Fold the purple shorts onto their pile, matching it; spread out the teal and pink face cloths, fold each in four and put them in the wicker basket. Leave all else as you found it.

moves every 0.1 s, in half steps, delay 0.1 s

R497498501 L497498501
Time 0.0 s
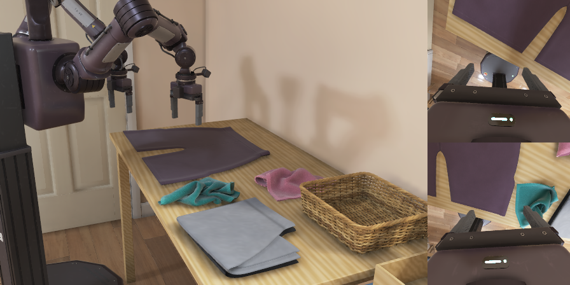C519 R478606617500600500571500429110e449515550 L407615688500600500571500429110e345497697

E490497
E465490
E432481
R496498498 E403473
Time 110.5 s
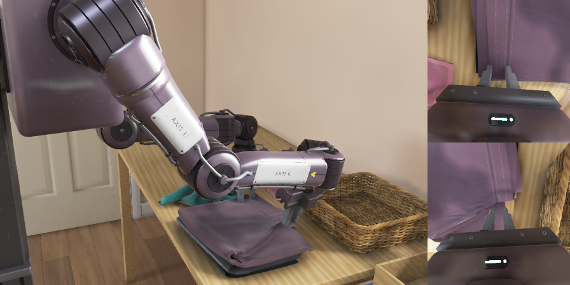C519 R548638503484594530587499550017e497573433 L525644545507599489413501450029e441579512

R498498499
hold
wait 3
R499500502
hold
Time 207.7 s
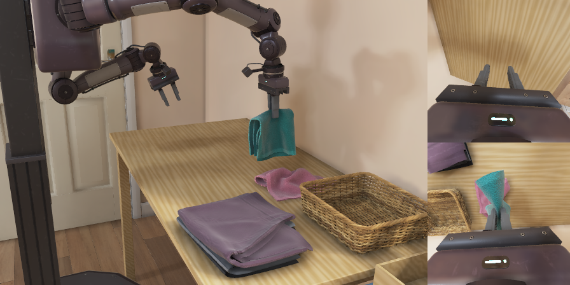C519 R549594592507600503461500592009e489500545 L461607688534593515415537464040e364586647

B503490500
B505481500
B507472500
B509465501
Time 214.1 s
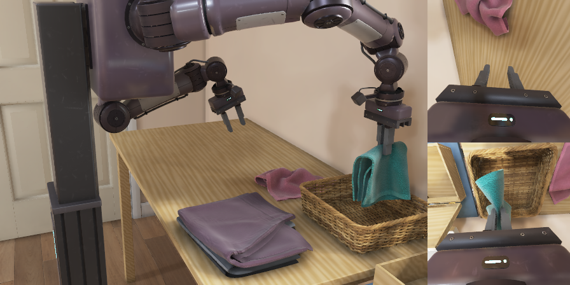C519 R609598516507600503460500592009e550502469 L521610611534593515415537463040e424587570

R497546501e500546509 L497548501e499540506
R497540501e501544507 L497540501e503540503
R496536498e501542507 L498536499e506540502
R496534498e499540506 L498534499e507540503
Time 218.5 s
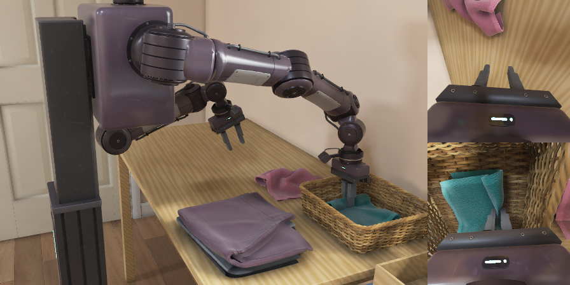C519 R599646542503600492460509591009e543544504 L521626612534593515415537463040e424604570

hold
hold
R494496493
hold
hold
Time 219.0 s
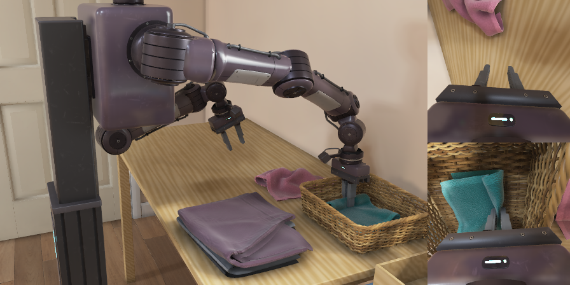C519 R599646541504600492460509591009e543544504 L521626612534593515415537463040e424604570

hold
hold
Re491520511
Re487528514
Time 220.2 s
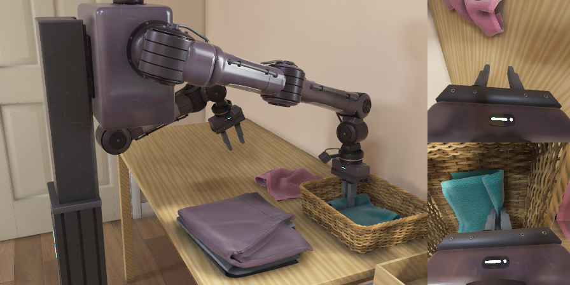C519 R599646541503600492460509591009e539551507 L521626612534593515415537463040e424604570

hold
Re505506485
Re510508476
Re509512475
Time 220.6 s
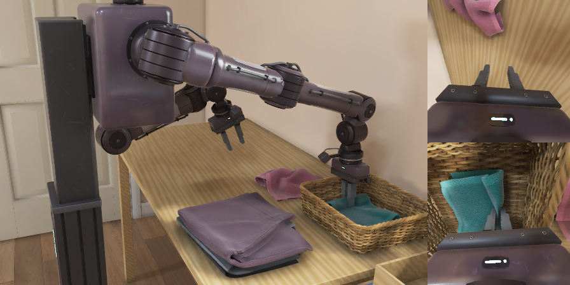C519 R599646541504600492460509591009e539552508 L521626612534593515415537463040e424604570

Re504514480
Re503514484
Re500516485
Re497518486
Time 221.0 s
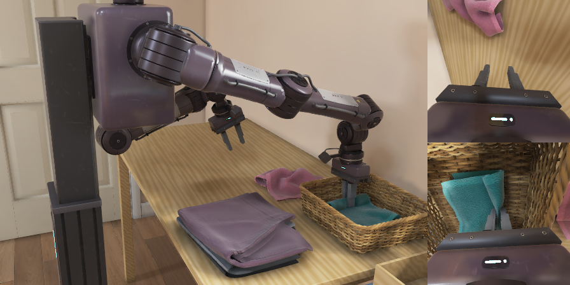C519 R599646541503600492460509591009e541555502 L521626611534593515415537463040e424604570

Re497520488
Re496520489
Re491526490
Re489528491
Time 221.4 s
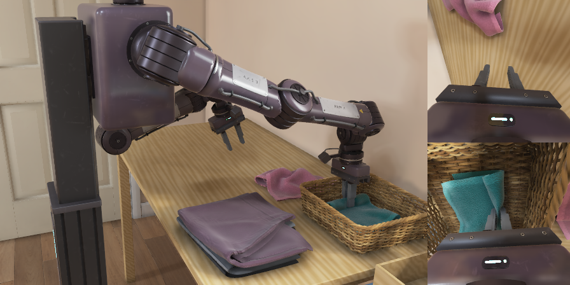C519 R599646541503600492460509591009e540560497 L521626611534593515415537463040e424604570

Re488528493
R496498500494500498500e488520502
R494498504485500494500
R492498508480500491500
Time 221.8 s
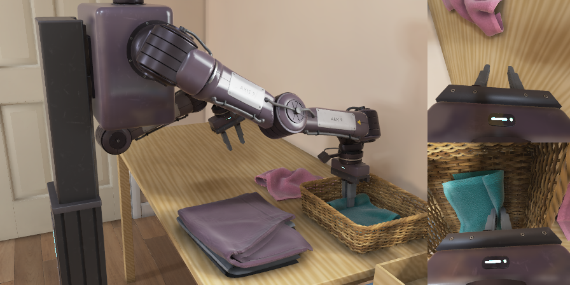C519 R598646541504599489460512591009e538566495 L521626611534593515415537463040e424604570

R494498508479500489500
R492500509479500489500
R492500508478500490500
R496498505483500493500
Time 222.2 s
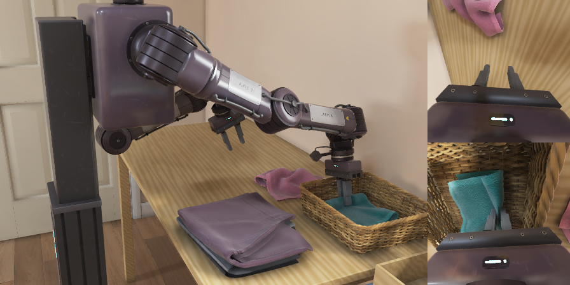C519 R597647543511596473462529588009e536565502 L521626612534593515415537463040e424604570

R496496500
hold
R497498497
hold
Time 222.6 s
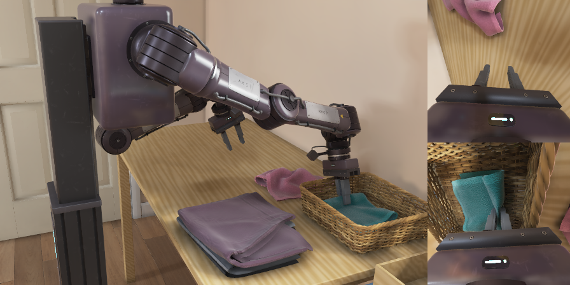C519 R597647544514594469463534586009e535563505 L521626612534593515415537463040e424604570

hold
hold
R496496498500500500517
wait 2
R495498496
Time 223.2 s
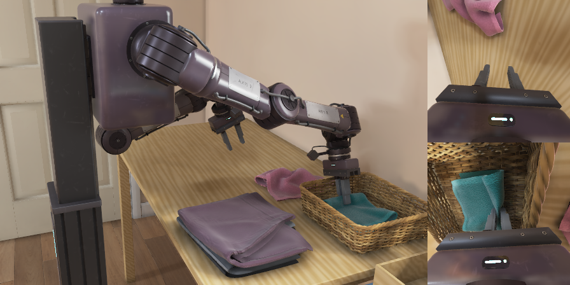C519 R597647544513594469463534586009e535563505 L521626612534593515415537463040e424604570

hold
hold
R496498498
R494498504502500501500
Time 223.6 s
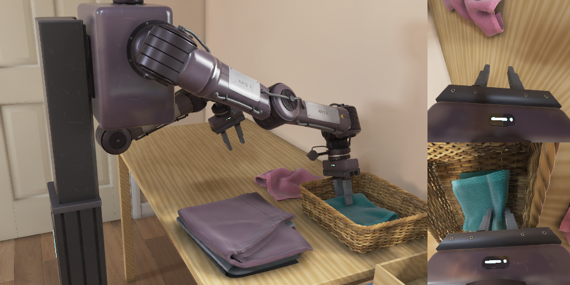C519 R597647544513594469463534586026e535563505 L521626612534593515415537463040e424604570

R492496509504500502500
R489496515506500502500
R488498519506500501500
R488498517506500501500
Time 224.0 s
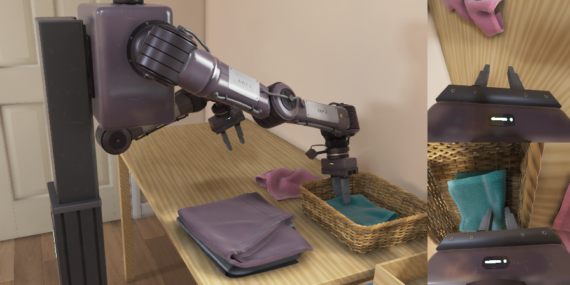C519 R596647547512595472462531587026e535563506 L521626612534593515415537463040e424604570

R487496514506500502500
R489488510507500503500
R491478507509500504500
R491466500509500504500
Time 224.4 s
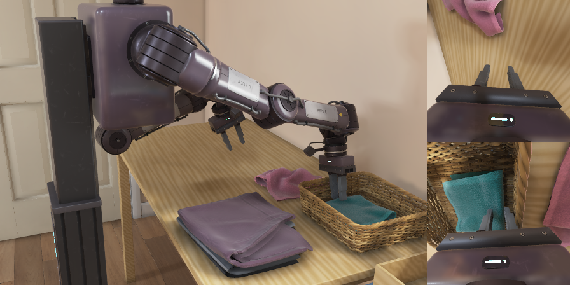C519 R594645550510597477462526589026e534563506 L521626611534593515415537463040e424604570

R490458498507500503500
R491454496511506500500
R489452495514510497500e498520480
R489456491512510497500e491528485
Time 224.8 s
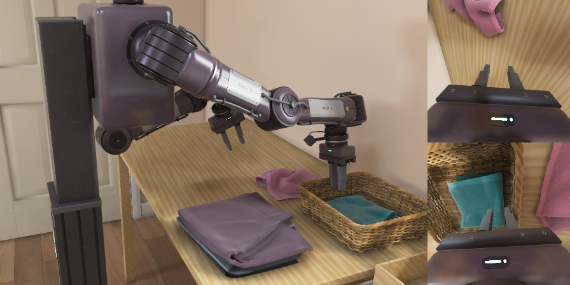C519 R593636550509598484464518592026e536564503 L521626612534593515415537463040e424604570

R489462495510508498500e473540501
R489464495510508498500e456548516
R486458492510508498500e443548530
R486446487511510496500e432542542
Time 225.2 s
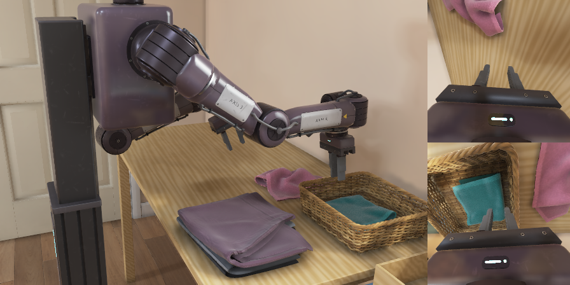C519 R592628549511599493471510595026e530574502 L521626612534593515415537463040e424604570

R484446482510512498500e435536535
R487468485
hold
R498498499500500500500
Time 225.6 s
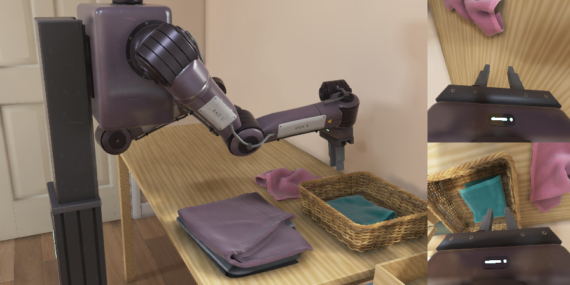C519 R589619547512599498477505597026e517581510 L521626612534593515415538463040e424604570

hold
hold
hold
hold
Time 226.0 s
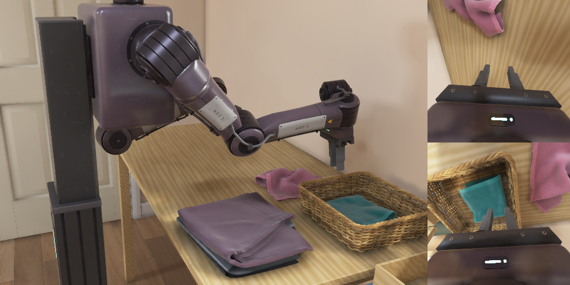C519 R589619547512599498477505597026e516581510 L521626612534593515415537463040e424604570

R497498501
hold
hold
hold
R498496499 L498496499
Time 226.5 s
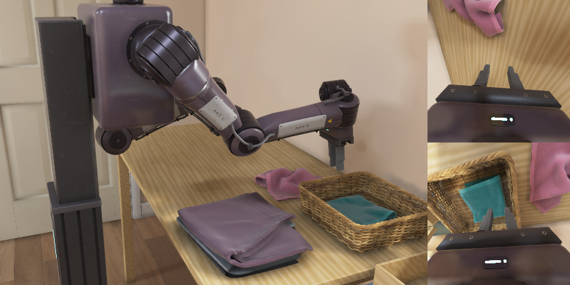C519 R589619547512599498477505597026e517581510 L521626612534593515415537463040e424604570

R496486498e506486496 L498486499e506488502
R496470498e504470495 L499470497e505472504
R496454498e505458498 L499456497e506462502
R496446498e504454502 L496448498e509460500
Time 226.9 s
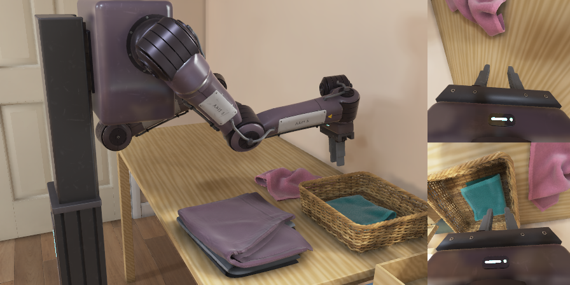C519 R589615547512599498477505597026e516578510 L521621611534593515415537463040e425601570

R498450499e504456500 L498452499e509460500
R499456497e506458496 L498456499e508460501
R500460496e506458496 L498460499e505460504
R497464497e507458494 L499464497e502460505
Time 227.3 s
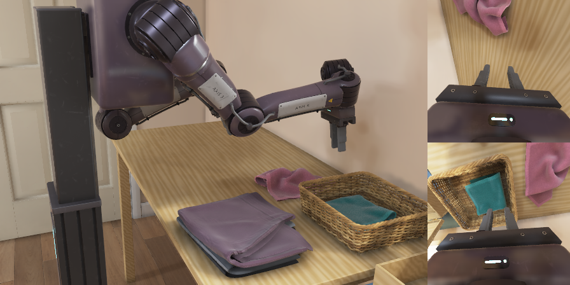C519 R589604547512599498477505597026e516569511 L521611612534593515415537463040e425592569

R496476498e509466489 L499478497e496464509
Re509482489 L498492499
hold
hold
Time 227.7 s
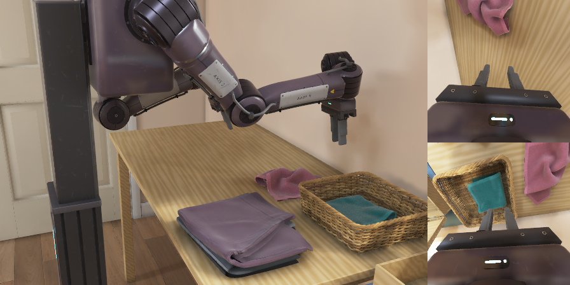C519 R589601547512599498477505597026e517562509 L521607611534593515415537463040e424585570

hold
hold
R495500481503506499500 L506504485496490500500
R495504465505510498503e485524485 L514510473492478499500
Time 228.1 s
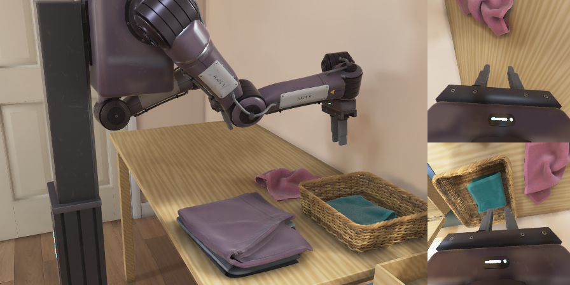C519 R589601547512599498477505597026e517563510 L521607611534593515415537462040e424585570

R495506461505512498500e481528479 L515514470492474499500
R495504461505512498504e484524478 L515516470491474500500
R497504462507512499500e485522478 L515516470491474500500
R496506463506514501500e485520478 L516516472491474500500
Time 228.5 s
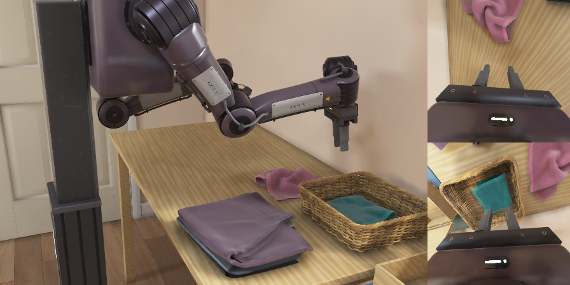C519 R589602539513599501486501599030e511568506 L525611605531594515425534444040e423586577

R495506465504514500500e485520478 L516516472489476500500
R494506469505512498503e485518478 L516516472490476498500
R493506471505512498500e485518478 L517518470492474499500
R492506473505512498500e485518478 L516518472491474500500
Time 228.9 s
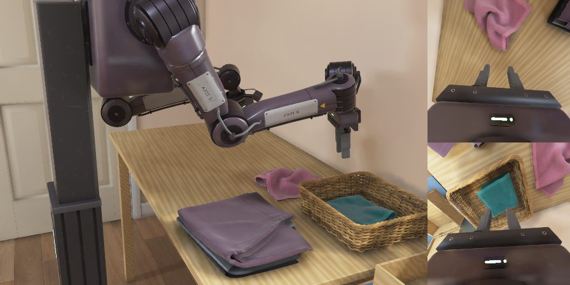C519 R588604532514599504497497600033e507573502 L529615599529595514438529428040e426586582

R491508476504512500500e486516481 L516518474489476500500
R492508479504512500500e486512481 L517516475490478498500
R495502487503508499500e492510479 L509510484494486499500
Re494510478
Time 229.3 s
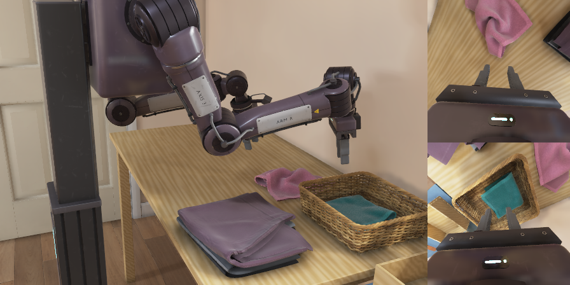C519 R587606527515599506505493600033e503577498 L533619593526596512452524416040e429586584

Re497510477 L498498499
Re499508478
Re499506478
Re501506478
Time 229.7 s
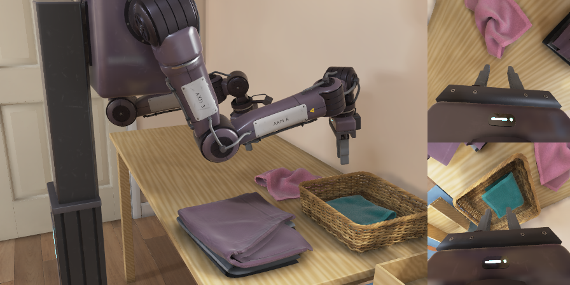C519 R587606527515599506506493600033e501579494 L533619593526596512452523415040e430586584

R498500499501500498503 L499500497500498500500
R494504493503506499500e493506486 L507508490498488499500
R490506487504510500500 L515516480494480499500
R489508486504510500500 L517520475491476500500
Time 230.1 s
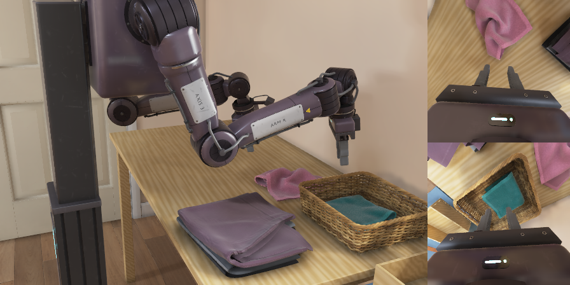C519 R586606526516599507509492599033e500580490 L534621592526596512457522412040e431586585

R488508488502510501500 L518520473492476503500
R488508488502510501500 L519522476494476504500
R488508488502510501500 L518522477494476504497
R488508488502510501500 L517524477494474504500
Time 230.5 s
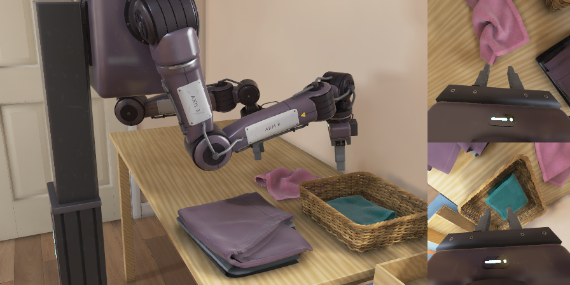C519 R584608523516598508516490598036e496582488 L539626586521597511474516405040e437585585

R487508490500510500500 L517524477495474502500
R489510491500510500500 L518524477493476501500
R489510491502510501500 L517524477492476503500
R489510491502510501500 L517524477494476504500
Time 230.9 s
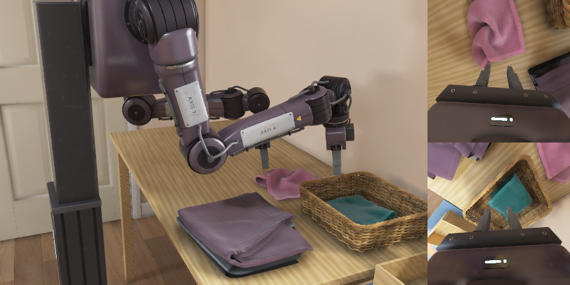C519 R582610521516598507523489597036e493583486 L543631582517598510491512401037e443585584

R488510493502510501500 L518526477495476502500
R489510495502510501500 L518526477493476501500
R489510495502510501500 L518526479492476503500
R489510495502510501500 L518528479494476504500
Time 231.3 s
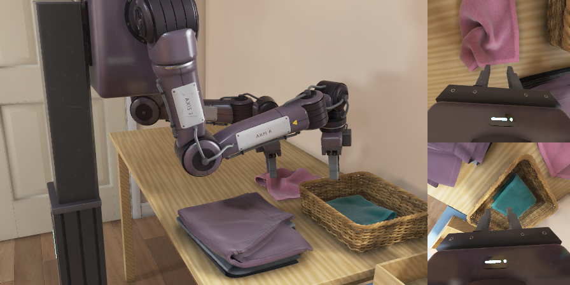C519 R580613519516598507532488594036e491584484 L548638576513599507512506401037e450584580

R491510496502510501500 L518526479495478502500
R494506499 L510514487
R496500500 L502504496498496499500e507496503
Le502498512
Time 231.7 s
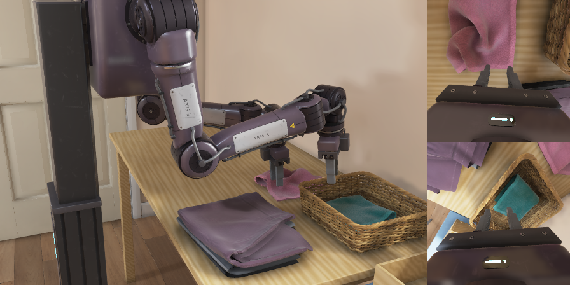C519 R579615519516598507537487592036e489584483 L551642573510599506524503403037e456582576

R497498501500500500503 L497498503500500500500
R496502500500502500500 L503506497497494501500
R492506499500506500500 L512520488495484502500e527492494
R492508499500508500500 L511518485497484503500
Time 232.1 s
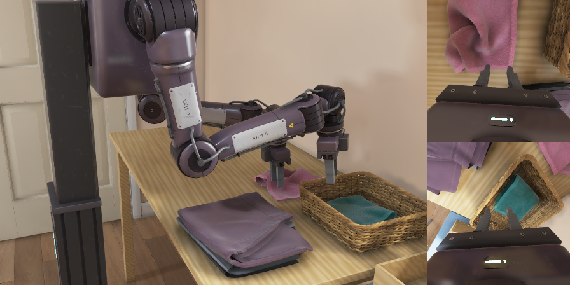C519 R578616519516598507538487592036e488584483 L552644572509599504528502404037e456582577

L503506493
L499500497
hold
L497498501
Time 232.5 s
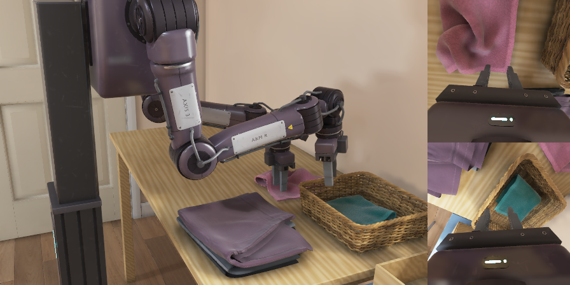C519 R577617519516598507541487590039e488585482 L553646571508600504533501406037e459581577

hold
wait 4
R499498502
hold
hold
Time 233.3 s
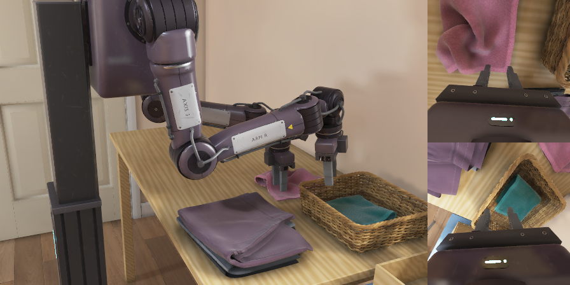C519 R578617519516598507541487590039e488585482 L553646571508600504533501406037e459581577

L497500501
L497506501
L497512501
L498514499
L496516498
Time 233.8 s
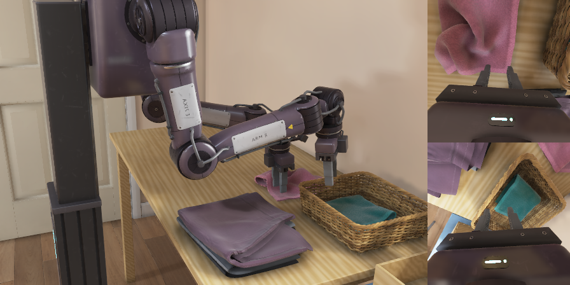C519 R578617519516598507541487590039e488585482 L553647571508600504533501406037e459581577

L496516498
L496516500
L497514501
L497514501
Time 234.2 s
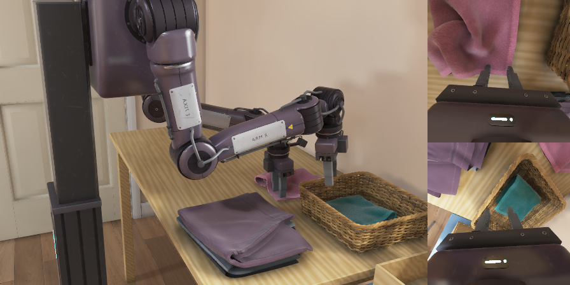C519 R578617519516598507541487590039e488585482 L553651571508600504533501406037e460581576

hold
hold
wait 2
L497502501500500500492
hold
